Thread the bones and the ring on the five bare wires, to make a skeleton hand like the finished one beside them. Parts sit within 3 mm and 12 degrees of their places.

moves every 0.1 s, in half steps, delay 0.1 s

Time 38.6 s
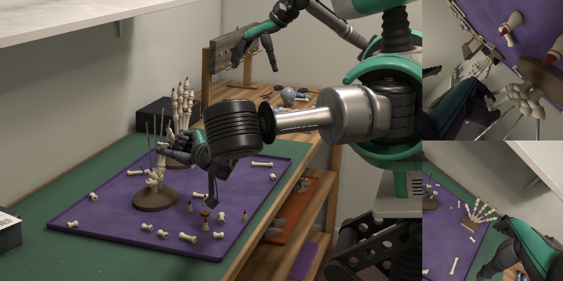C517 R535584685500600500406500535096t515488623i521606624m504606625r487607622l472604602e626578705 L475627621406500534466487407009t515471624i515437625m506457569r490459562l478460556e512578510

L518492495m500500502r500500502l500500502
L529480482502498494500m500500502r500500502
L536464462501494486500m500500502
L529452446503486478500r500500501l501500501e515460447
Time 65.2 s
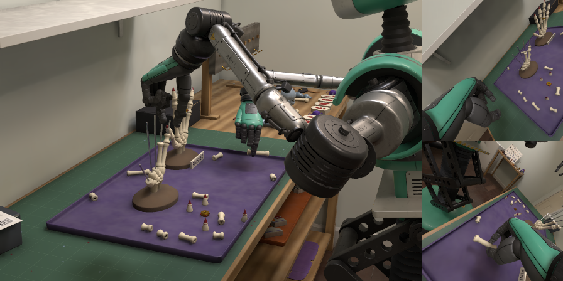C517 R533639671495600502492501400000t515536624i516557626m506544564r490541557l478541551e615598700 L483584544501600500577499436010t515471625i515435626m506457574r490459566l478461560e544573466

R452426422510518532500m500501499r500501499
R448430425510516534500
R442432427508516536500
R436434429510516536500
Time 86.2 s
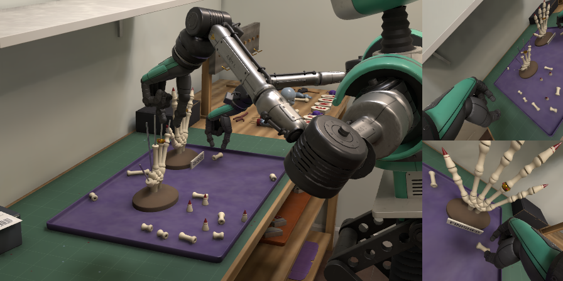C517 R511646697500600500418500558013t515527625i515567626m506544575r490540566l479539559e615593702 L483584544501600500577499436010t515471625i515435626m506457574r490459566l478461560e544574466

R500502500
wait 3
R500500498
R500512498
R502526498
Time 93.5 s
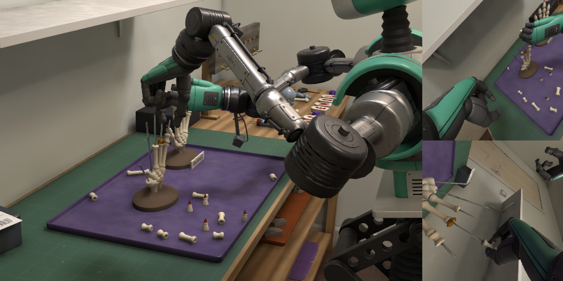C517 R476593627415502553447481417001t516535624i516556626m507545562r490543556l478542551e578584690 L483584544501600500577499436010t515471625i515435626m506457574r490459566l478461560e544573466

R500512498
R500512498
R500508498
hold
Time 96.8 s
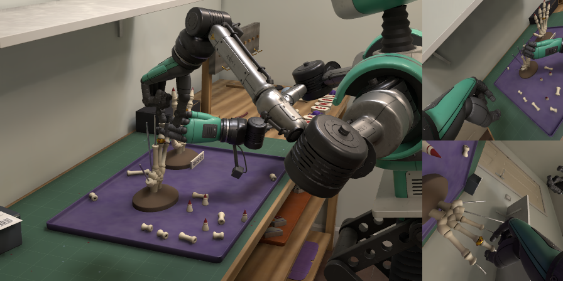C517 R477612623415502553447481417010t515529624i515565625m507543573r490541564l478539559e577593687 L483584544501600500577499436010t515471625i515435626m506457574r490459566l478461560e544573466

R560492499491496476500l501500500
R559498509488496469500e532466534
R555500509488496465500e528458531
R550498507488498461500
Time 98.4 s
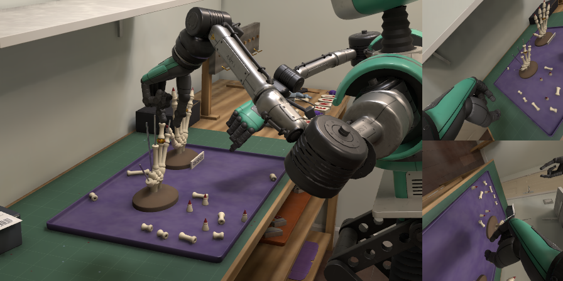C517 R525630643456587523455500411010t515529624i515565626m507543574r490540566l479539559e622574705 L483584544501600500577499436010t515471625i515435626m506457574r490459566l478461560e544573466

R548530530480490463500
R540526528484488461500
R536522528486486461500
R533520526488486461500e480492501
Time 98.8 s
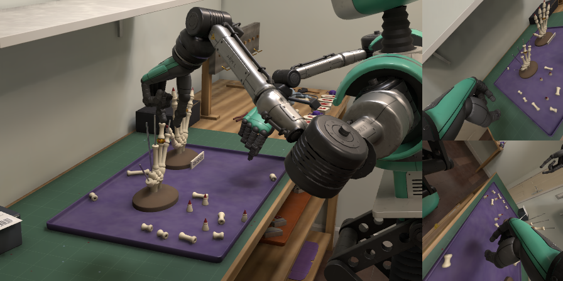C517 R536637648478597509461499408010t515529624i515565626m507543574r490540566l479539559e625574705 L483584544501600500577499436010t515471625i515435626m506457574r490459566l478461560e544573466

R533520526488486463500e480498501
R533522526490488464500e474500499
R533528522490490468500e478506499
R529528519493492474500
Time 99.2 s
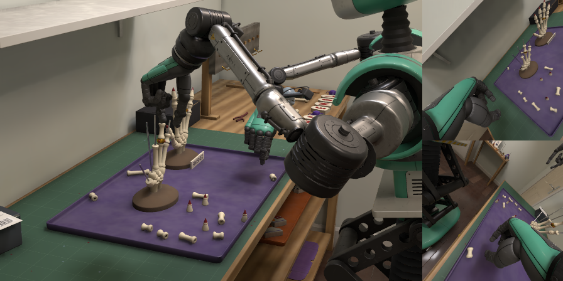C517 R543641653500600500469500405010t515529624i515565626m507543574r490540566l479539559e622574705 L483584544501600500577499436010t515471625i515435626m506457574r490459566l478461560e544573466

R520530509495496482500
R510526503497498490500
R504514502
R502504500
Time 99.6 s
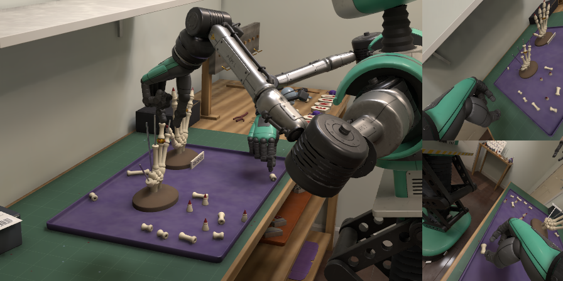C517 R547647655514599496473500404010t515529624i515565626m507543574r490540566l479539559e619575705 L483584544501600500577499436010t515471625i515435626m506457574r490459566l478461560e544573466

hold
hold
Rt500498500i500502500
R500500500t500492500i500508500
R500502500t500492500
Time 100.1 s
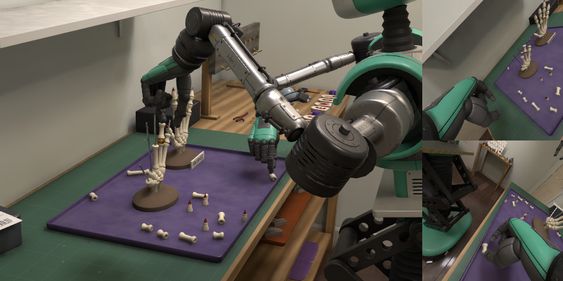C517 R547647655514599496473500404014t515527624i515567626m507543574r490540566l479539559e620575705 L483584544501600500577499436010t515471625i515435626m506457574r490459566l478461560e544573466

R498504500
R498504500500502502500
R500512498
R502520498
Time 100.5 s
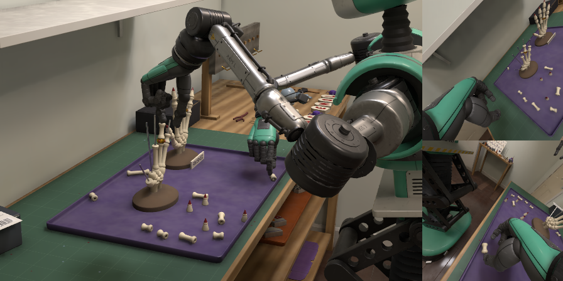C517 R547648655513599496472500404022t515521624i515573626m507543574r490540566l479539559e620576705 L483584544501600500577499436010t515471625i515435626m506457574r490459566l478461560e544573466

R504524498
R504520500
R502514500
R500508500
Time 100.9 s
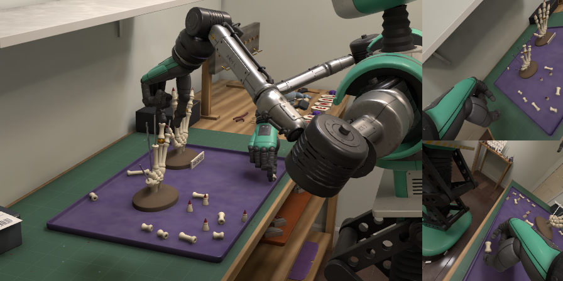C517 R548653655513599496472500404022t515521624i515573626m507543574r490540566l479539559e619577705 L483584544501600500577499436010t515471625i515435626m506457574r490459566l478461560e544573466

R500504500
R500504500
hold
hold
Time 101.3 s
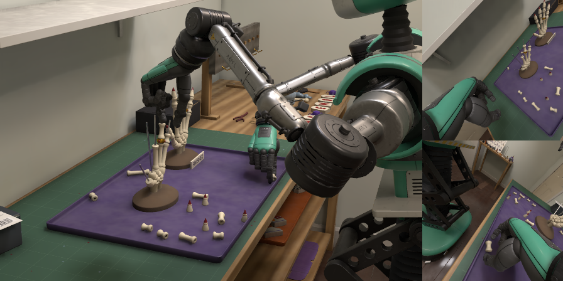C517 R547653655513599496472500404022t515521624i515573626m507543574r490540566l479539559e619577705 L483584544501600500577499436010t515471625i515435626m506457574r490459566l478461560e544573466

hold
Rt501505500i500494500
hold
Rt500505500i500493500
Rt500504500i500493499
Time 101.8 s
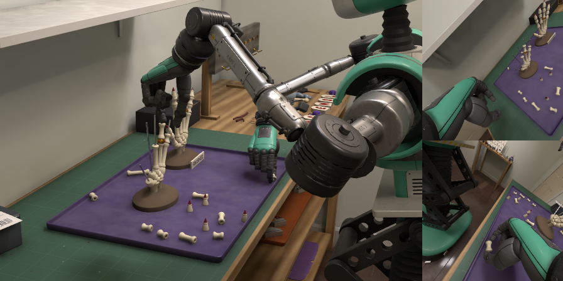C517 R547653655513599496472500404015t515525624i515567626m507543574r490540566l479539559e619577705 L483584544501600500577499436010t515471625i515435626m506457574r490459566l478461560e544573466

Rt499504500i500493500
Rt500501500i500497500
R502502500t500505498i501494498m500500499r500500499
Rt501509498i502491497m500500497r500500497l500500497
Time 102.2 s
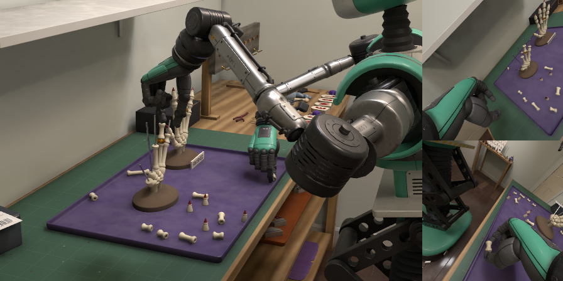C517 R548653655513599496472500404013t515526624i515564626m507543574r490540566l479539559e619577705 L483584544501600500577499436010t515471625i515435626m506457574r490459566l478461560e544573466

Rt501509498i501492497
Rt501510498i501492498m500500497r500500497l501500497
R500502500t501508498m500500497r500500497l501501498
Rm500500497l501501498
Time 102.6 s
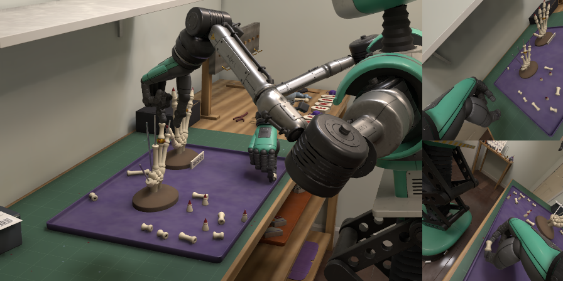C517 R548654655513599497472500404010t515527624i515562625m507544570r490540562l479539556e619577705 L483584544501600500577499436010t515471625i515435626m506457574r490459566l478461560e544573466

Rm500500497r500500497l500500498
Rm500500497l500500498
Rm500500497r500501497l500500498
hold
Rm500500497r500501498l500501498
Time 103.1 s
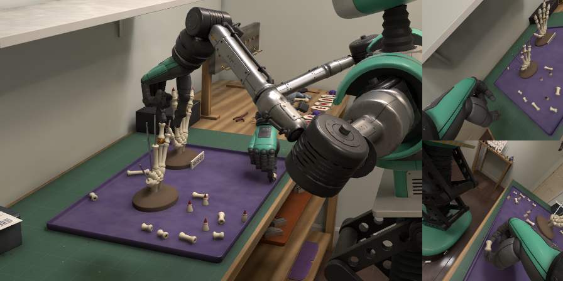C517 R548654655513599496472500404010t516527624i515562625m507544565r490541558l479540553e619577705 L483584544501600500577499436010t515471625i515435626m506457574r490459566l478461560e544573466

hold
Rm500501498r499501499
R496502500500506500500
R490502503500514500500
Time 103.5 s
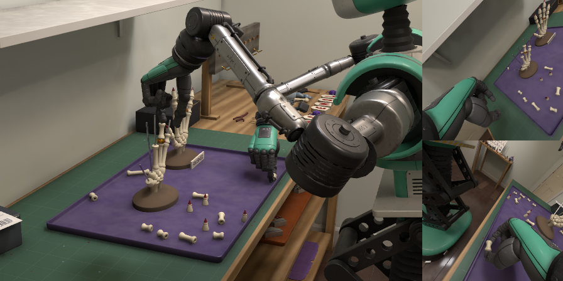C517 R547654655513599496471500404011t516527624i516562625m507545563r490542557l479541551e619577705 L483584544501600500577499436010t515471625i515435626m506457574r490459566l478461560e544573466

R484502507500524500500t500508498r500501499l500501500
R479502511500530500500
R475500511500534500500
R475500511500536500500
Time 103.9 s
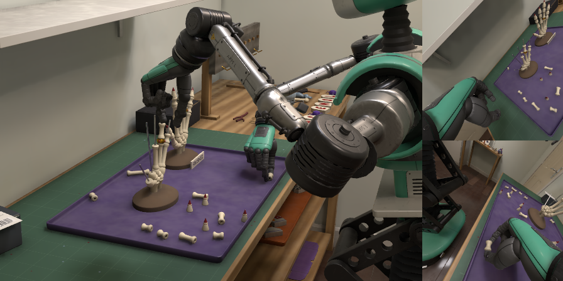C517 R544654656513599494453500412011t516528624i516562625m507545563r490543556l478542551e620577705 L483584544501600500577499436010t515471625i515435626m506457574r490459566l478461560e544573466

R476500509500534500500
R480500509500530502500
R486500505500520502500
R494500502
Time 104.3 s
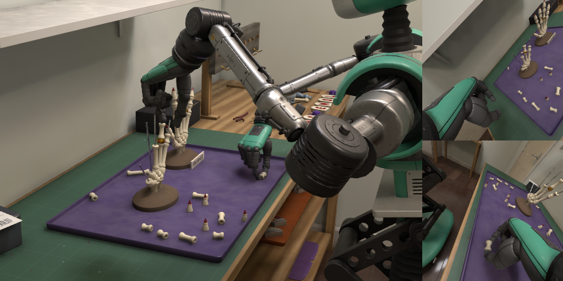C517 R539654658511599491436500423011t516528624i515562625m507545563r490543556l478542551e622577705 L483584544501600500577499436010t515471625i515435626m506457574r490459566l478461560e544573466

R498500500502502500500
hold
R500500500500500500500
Rt500504499i501496499
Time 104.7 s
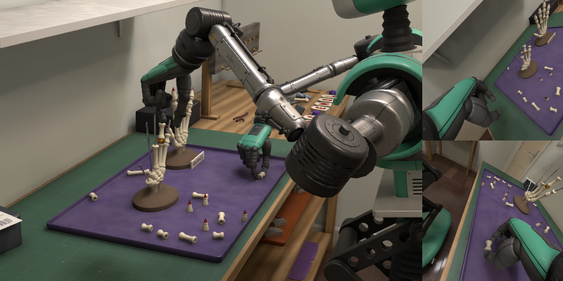C517 R539654658511599491435500424011t516528624i515562625m507545563r490543556l478542551e622577705 L483584544501600500577499436010t515471625i515435626m506457574r490459566l478461560e544573466

Rt501500500i501500500
Rt500499500i500501500
Rt500499500i500502500
Rt499498500i499502500
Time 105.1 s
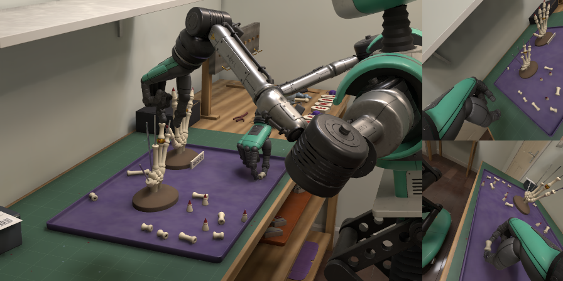C517 R539654658510599491435500424013t516526624i516564625m507545563r490543556l478542551e622577705 L483584544501600500577499436010t515471625i515435626m506457574r490459566l478461560e544573466

Rt500497500i500503500
Rt500496500i500504500
Ri500504500
hold
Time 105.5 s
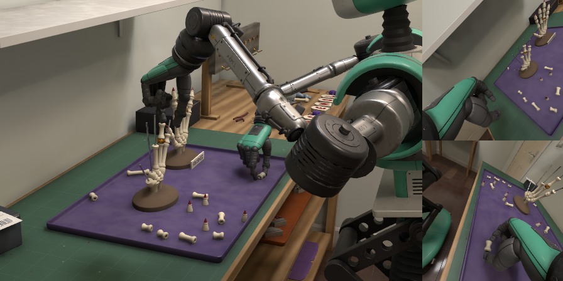C517 R539654658510599491435500424018t516523624i516567625m507545563r490543556l478542551e622577705 L483584544501600500577499436010t515471625i515435626m506457574r490459566l478461560e544573466

Ri500502500
hold
Ri499501500
R500490500
R500472500
R500456500t499501500i500501500m500499504r500498502l500499501
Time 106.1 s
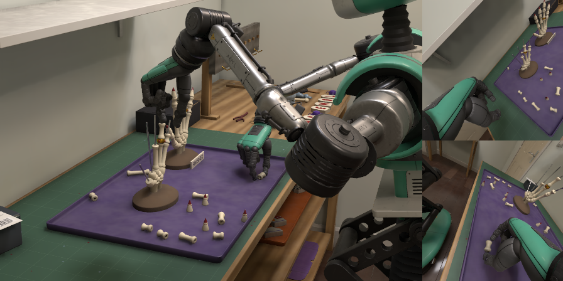C517 R539652658511599491435500424020t516522624i515569625m507545563r490543556l478542551e623576705 L483584544501600500577499436010t515471625i515435626m506457574r490459566l478461560e544573466

R500452500t499502500m500499506r500498506l500499503
R500462500m499500506r500500505l501497504
R500480500m499500506r500500503l501499505
Rm499500505r500500502
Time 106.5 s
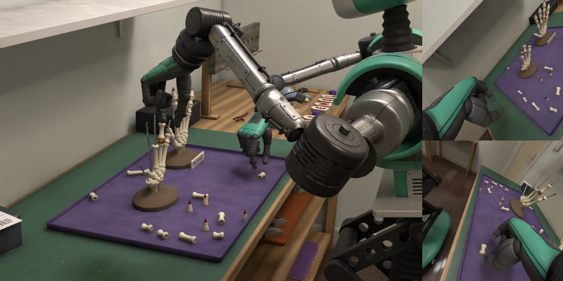C517 R539644658510599491435500424018t515524624i515570625m506544569r490541561l478539555e625575705 L483584544501600500577499436010t515471625i515435626m506457574r490459566l478461560e544573466

Rm500499504r500500502l500500503
Rm500500502r500500502l500499502
Rt500499500m500500502r500500502l500500502
Rr500500502
hold
